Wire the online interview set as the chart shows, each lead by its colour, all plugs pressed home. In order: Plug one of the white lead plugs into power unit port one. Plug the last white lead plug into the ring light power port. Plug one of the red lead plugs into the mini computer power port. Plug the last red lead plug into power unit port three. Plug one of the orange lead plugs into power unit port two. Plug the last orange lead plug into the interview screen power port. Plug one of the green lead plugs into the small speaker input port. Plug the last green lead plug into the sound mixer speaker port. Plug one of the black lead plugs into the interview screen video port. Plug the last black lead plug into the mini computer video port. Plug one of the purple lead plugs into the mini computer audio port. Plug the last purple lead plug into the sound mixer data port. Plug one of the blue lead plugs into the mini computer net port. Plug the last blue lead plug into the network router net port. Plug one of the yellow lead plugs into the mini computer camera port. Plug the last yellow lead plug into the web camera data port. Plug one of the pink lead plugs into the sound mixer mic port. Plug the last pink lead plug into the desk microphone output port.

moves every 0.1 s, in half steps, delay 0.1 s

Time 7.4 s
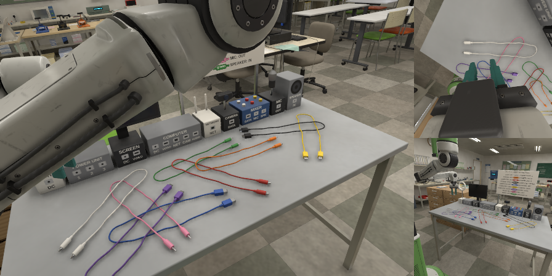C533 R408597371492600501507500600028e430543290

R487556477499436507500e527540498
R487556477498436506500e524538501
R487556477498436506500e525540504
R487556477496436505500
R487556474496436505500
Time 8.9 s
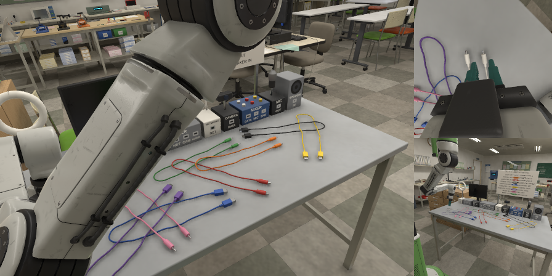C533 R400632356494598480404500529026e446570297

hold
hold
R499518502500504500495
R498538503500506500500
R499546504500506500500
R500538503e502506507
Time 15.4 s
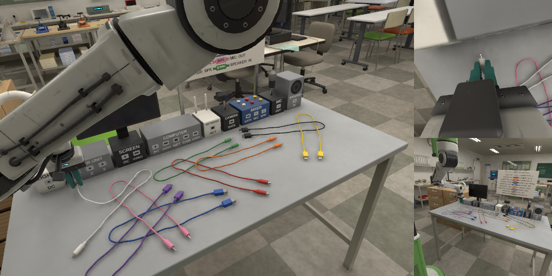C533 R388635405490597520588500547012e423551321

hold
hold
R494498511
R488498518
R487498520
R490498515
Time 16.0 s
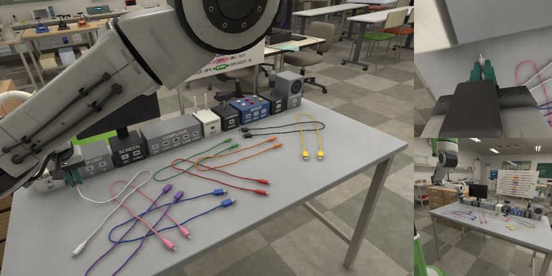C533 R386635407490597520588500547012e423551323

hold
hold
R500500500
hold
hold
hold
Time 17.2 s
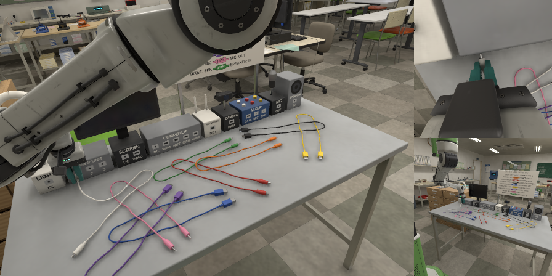C533 R386635411489597520588500548012e422550328

R497500508
R497500508
R495498509
R494500511
R494500511
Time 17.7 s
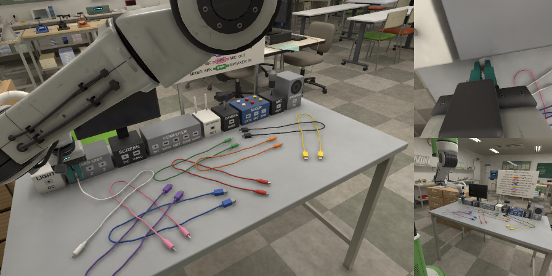C533 R385635413490598519588500548012e422550330

R494500513
R493500515
R492500517
hold
hold
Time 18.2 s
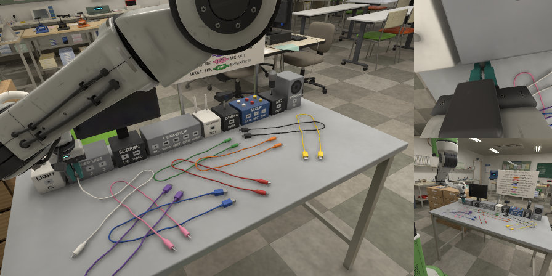C533 R384635414490598518588500548012e422550332

R498500506
R499500504
hold
R499500504
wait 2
R500500503502500501510
R500500500502500501512
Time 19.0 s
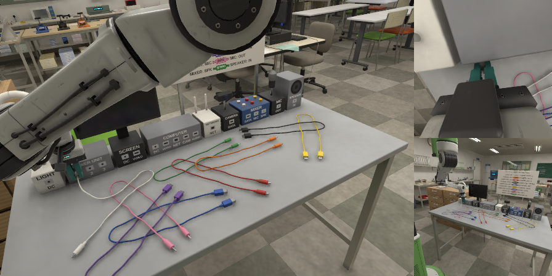C533 R384635414490598519588500548012e422550332

R501500498
hold
hold
hold
hold
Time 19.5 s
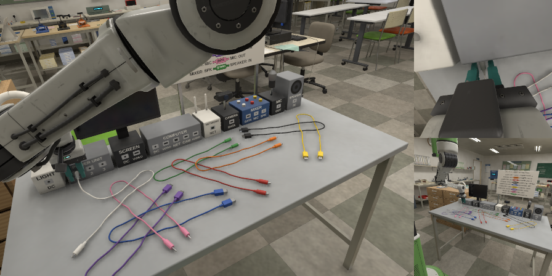C533 R384635414489597519588500548024e422550331

R500496500
R504482495
R508466486500494500500
R515460468500476500503
R520462452500458500500e495482445
R523472442498444499500e502488443
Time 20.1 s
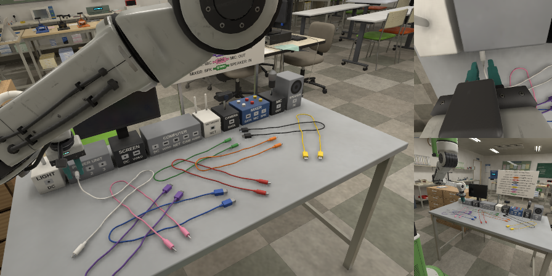C533 R386629410487597518582500558024e421548326

R526484439498438499500e508498448
R527492440498436499500e513508452
R526496439500436500500e516512454
R526498439500436500500e519516456
R526500439498436499500e521518461
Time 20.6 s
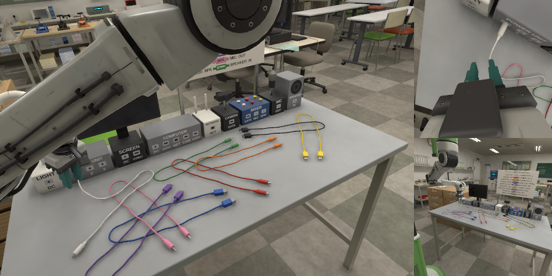C533 R393625394479597508538500592027e423548312

R526502439498434499500e524522463
R526504439500434500500e527524463
R527504437500436500500e531526464
R527506437500436497500e533526465
R526506439500436497500e533526468
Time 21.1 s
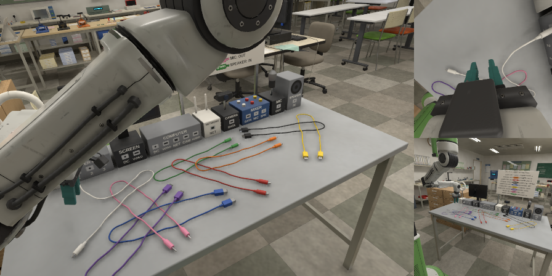C533 R400626377478598496480500598027e431554301

R526506439500436500500e535528469
R524508437499436502500e539530470
R524512440498436499500e542530472
R523516442498438499500e543530475
R522516446500442500500e544530476
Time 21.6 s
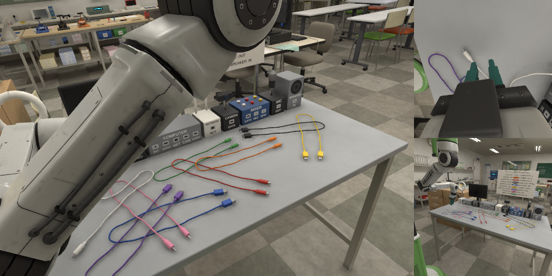C533 R406628361485598485429500570027e441561292

R519516456500452500500e538526481
R513512467500464500500
R509508479500476500500
R506504489500486500500
hold
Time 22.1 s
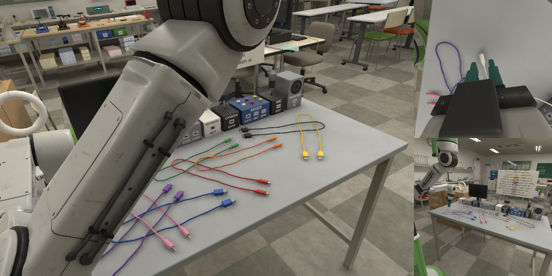C533 R410632352491598481409500542027e450567288

R500500497
hold
R500500500
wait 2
R502514501500498500495
R500530503
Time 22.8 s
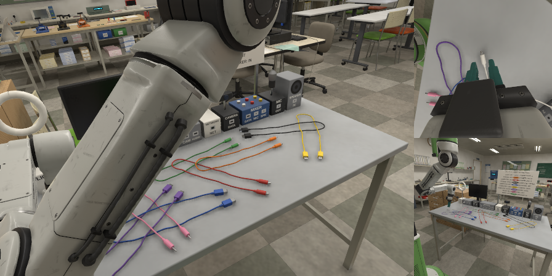C533 R410632352491598481409500541027e450568288

R500540503500498500500
R500540503500498500500
R500536503
R500528503
R502516501
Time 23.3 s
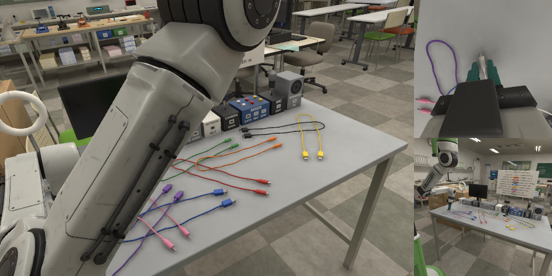C533 R410641352492598480408500539022e452571290

hold
hold
R500498500500500500478
hold
hold
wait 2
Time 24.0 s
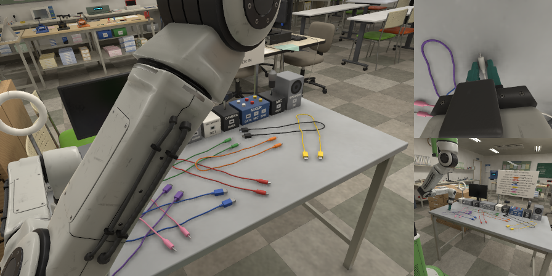C533 R410643353492598480408500539022e453572291

hold
hold
hold
hold
hold
R500480500e492488494
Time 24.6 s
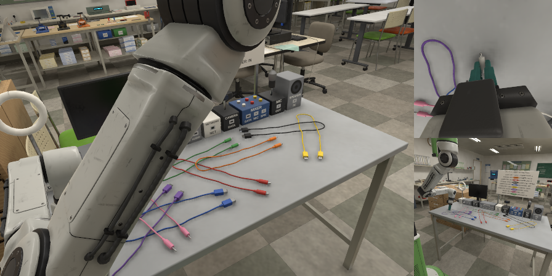C533 R410643353492598480408500539011e453572291

R498460503500504500500e485480490
R488446511500522500500
R478442521500542500500
R469448529500556500500
R465460534500562500500
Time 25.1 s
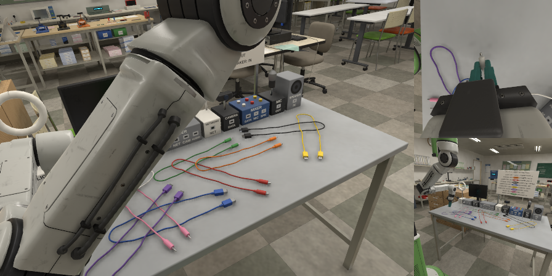C533 R407632356488598483418500557011e448566290

R463470537500564500500e453454508
R462478539500566500500
R461484540500566500500
R459490542500564500500
R458494540500564500500
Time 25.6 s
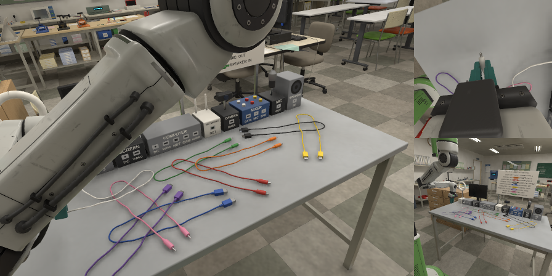C533 R397625366480598492464501593011e436555292

R458496543500564500500e468468521
R457498545502566501500e470470525
R457500545502566501500e473474527
R458500543502564501500e476480530
R456500542500564500500e478482531
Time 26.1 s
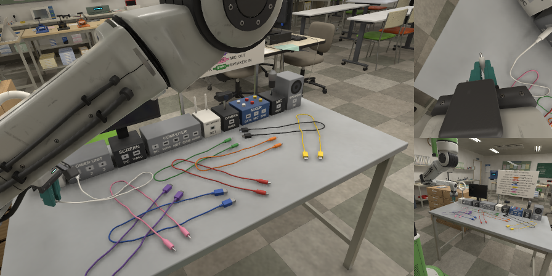C533 R386625377479598504522500597011e428548299

R455500544500566500500e479486537
R455500544502566501500e481490541
R457502545502564501500e484494543
R458504543502562501500e485498552
R461514543500554500500
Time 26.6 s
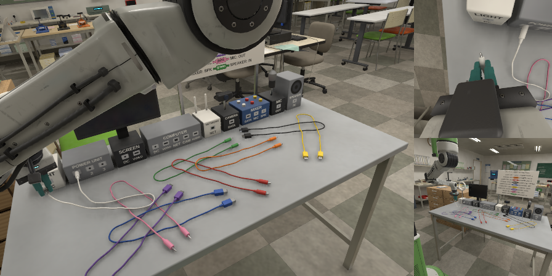C533 R374626389485598516573500569011e422544309

R465526541502544501500
R477536533502524501500
R485536522
R493528515499502502500
R494518511
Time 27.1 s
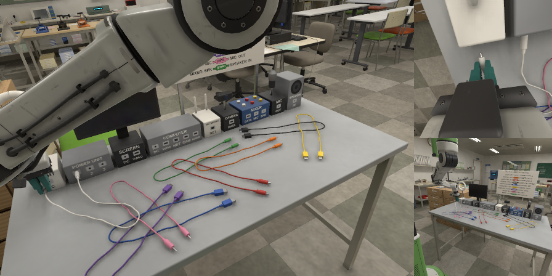C533 R367633397490598520588500548011e421548324

R498508506
hold
hold
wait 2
R502500504
R504500508
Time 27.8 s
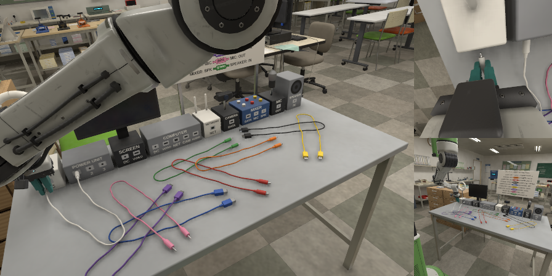C533 R367635399489598519588500548011e422549327

R505500509
R505498509
R501498511
R497500510
R495500506
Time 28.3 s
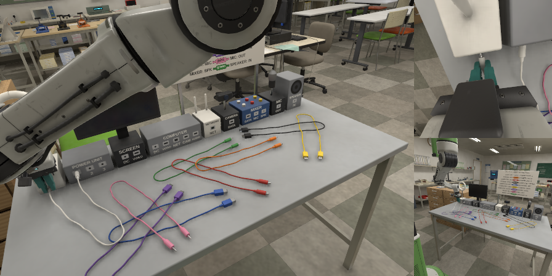C533 R367635401489598519588500547011e421549329

R495498506
R495498509
R496500512
R496500512502500501500
R494500513
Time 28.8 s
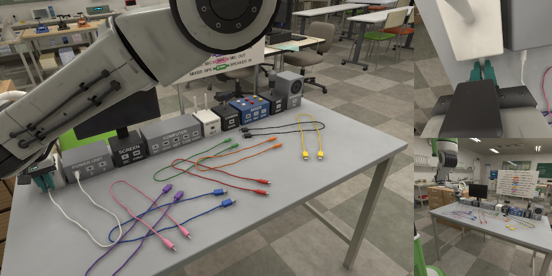C533 R366635402490598518588500548011e421549331

R494500513
R493500515
hold
R498500509
R501500506
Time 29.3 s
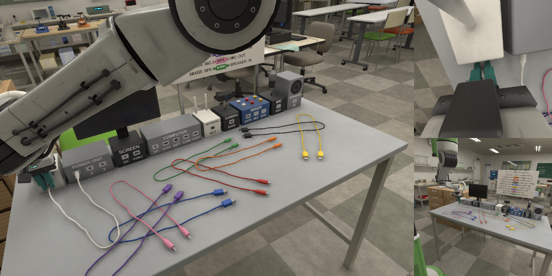C533 R365635404490598518588500548011e421549334

R502500504
hold
hold
R502500501500500500510
R502500501500500500512
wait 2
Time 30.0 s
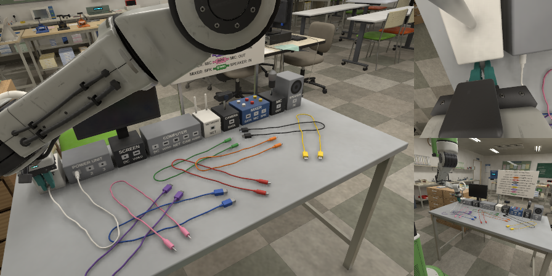C533 R365635404489598518588501548011e421549333

R503500500
R501496498
R505482494
R513464487501504498503e491482463
R540458473501518498500e495480432
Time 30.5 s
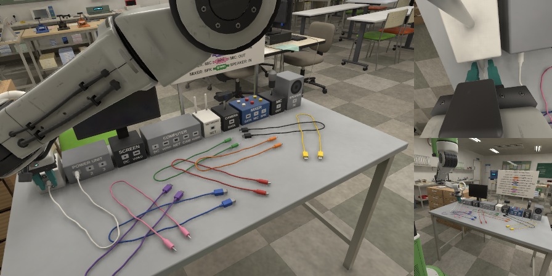C533 R367633403489598519588501548026e421548332

R568460462500532500500e502484410
R599470459500544500500e512492405
R617482465500552500500e517496414
R629492479500556497500e517500437
R632498495500558497500e514502460
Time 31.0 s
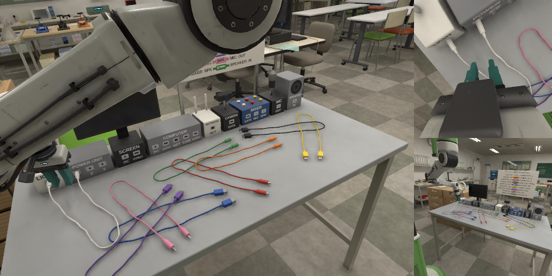C533 R389625394496597522599501515026e422545310

R633500506498558499500e507500478
R633502509498556499500e503502492
R634504512498556499500e500504503
R632502513500556497500e497502513
R632502513500556497500e494502523
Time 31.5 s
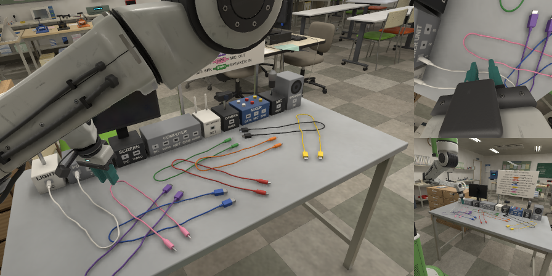C533 R424625396507598520593501464026e424545304

R631504512498554499500e491504534
R632504513500554500500
R631502512500556500500
R631502512498556499500
R631502512498554499500
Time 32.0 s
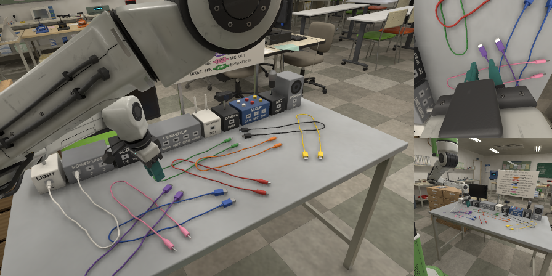C533 R458626399516598514564500423026e422547314

R631502512500554500500
R631502512500554500500
R631502512500554500500
R631502512500554500500
R630502513500554500500
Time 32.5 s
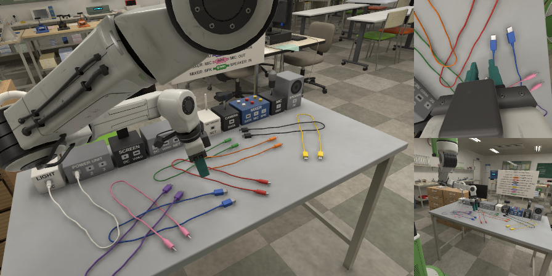C533 R493627402520598504520500402026e423552339

R630504513500554500500
R627508511500554500500
R619512510500552500500
R596516507501542498500
R572518506501530498500
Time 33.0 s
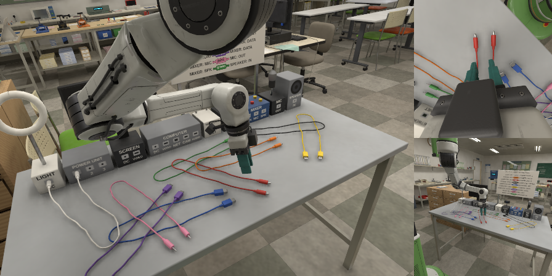C533 R525629406519598494472500404026e438559371

R542516505500520500500
R525510504500512500500
hold
R503500500
hold
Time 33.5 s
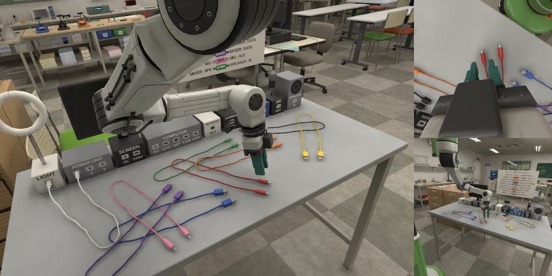C533 R534632406519598491459500409026e447562381

hold
R498514499500498500495
R500530497
R500540497500496500500
R500540497
R500536497
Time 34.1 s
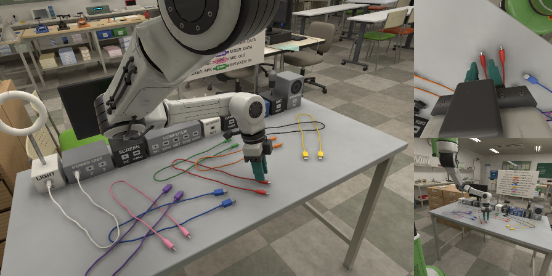C533 R534639406519598492461500408025e448564379

R500528500
R500514500
R500504500
hold
R500500500500500500478
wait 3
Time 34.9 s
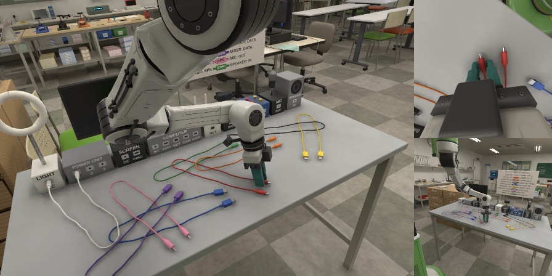C533 R534643406519598492461500408021e449566378

hold
hold
hold
hold
hold
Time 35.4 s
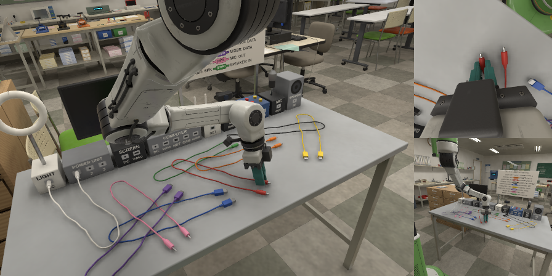C533 R534643406519598492461500408012e449566378

hold
R500480500500498500500
R496458502500494500500
R479442507500480500500
R462436513500462500500
R445442521500446500500
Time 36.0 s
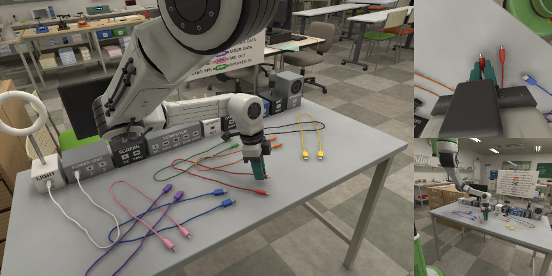C533 R532636407520598493468500405012e446564377

R437454524500438500500
R428470527500436500500
R425482527500436500500
R421490529500434500500
R421496529500434500500
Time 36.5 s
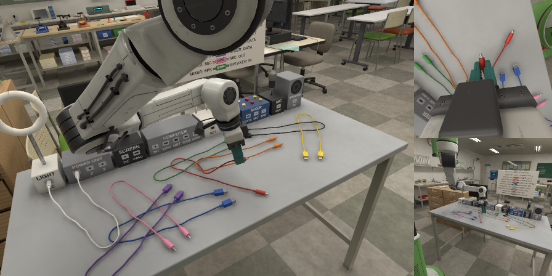C533 R515625413521598505521500402012e436563362

R420500531500436500500
R420500531500436500500
R417500531500436500500
R418500529500434500500
R418502529500434500500
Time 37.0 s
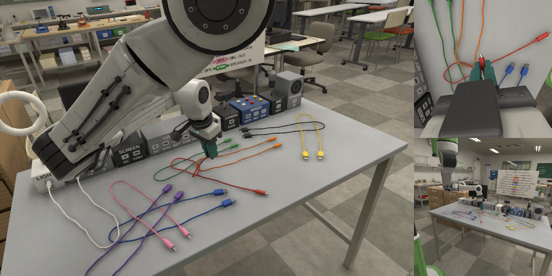C533 R494625421515598515573499431012e433565347

R420502531502436501500e505510478
R418500532500436503500
R420500531499436502500
R418500529500434500500
R418500529502434501500
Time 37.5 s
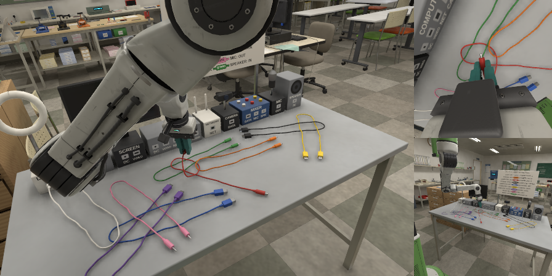C533 R472625429504598521599500484012e435569341

R420500531502436501500
R422504530502440501500
R432516531502448501500
R445526531500460503500
R466534527499478502500e506500525
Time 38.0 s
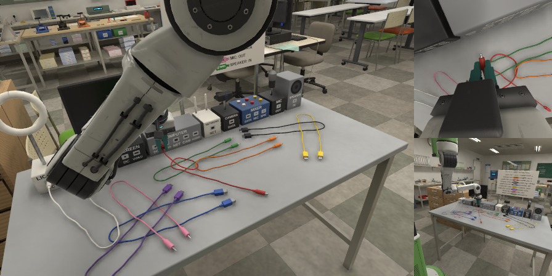C533 R451627437492598520592499539012e439572344

R481536521
R490528515
R496518512
R496508505
R499502502
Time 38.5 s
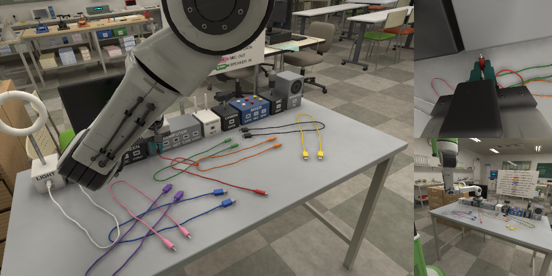C533 R446635442489598518588500548012e441572349

hold
hold
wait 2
R502500504
R505500509
R507498511
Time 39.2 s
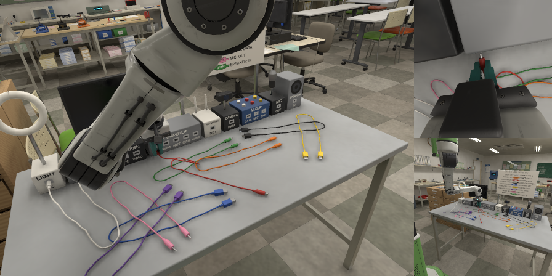C533 R446635443490598519588500548012e441573349

R503498510
R498498509
R498500509
R497500508
R497498508
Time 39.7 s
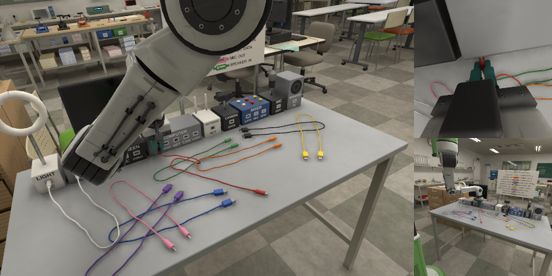C533 R446635445489598518588500548012e441572352

R495500509
R496500512503502500500
R494500513
R494500513
R493500515
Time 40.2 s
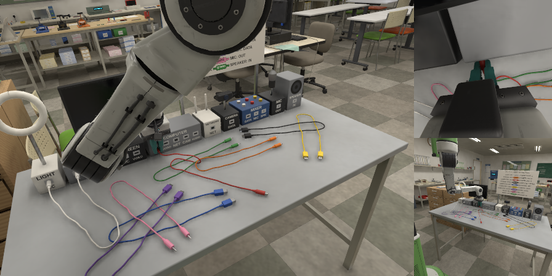C533 R445635446490598518588500548012e441571353

R493500515
hold
R498500509
R498500506
R499500504
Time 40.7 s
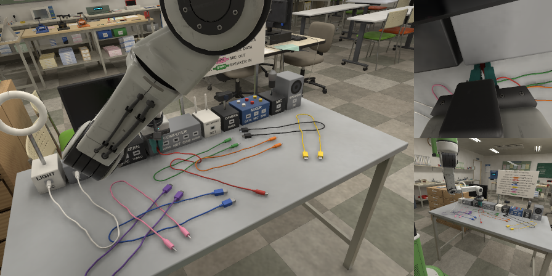C533 R445635447490598518588500548012e441571355

hold
hold
R500500503502500501510
R502500501502500501512
R503500500
hold
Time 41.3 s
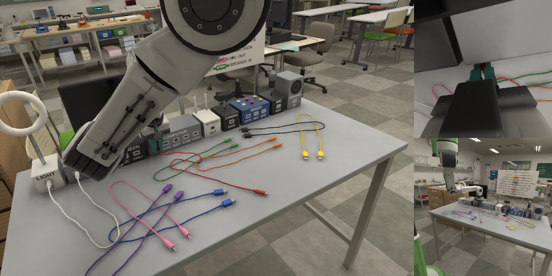C533 R445635447490598518588500548012e441571354

hold
R500496500
R504480495
R512464489500506500500
R531460476500524500500e483490476
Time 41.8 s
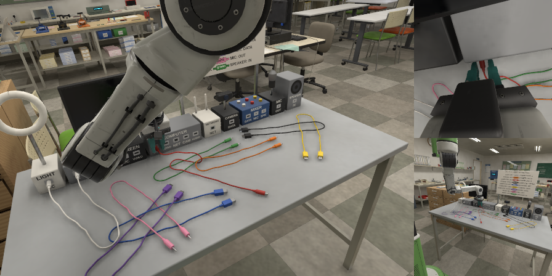C533 R446632447490598519588500547024e441571353

R555464467500542500503e482490468
R569472461500554500500e485492468
R576482458498562499500e487492472
R579492458498566499500e487492477
R579496455498566499500e488490480
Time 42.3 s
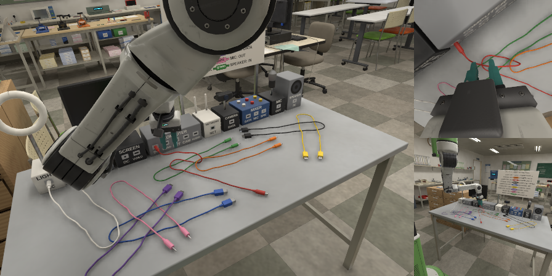C533 R461625437498598522600500506027e437569346

R577498454500566500500e487488484
R576500453500566500500
R577502451498566499500
R577504451498564499500
R577504451498564499500
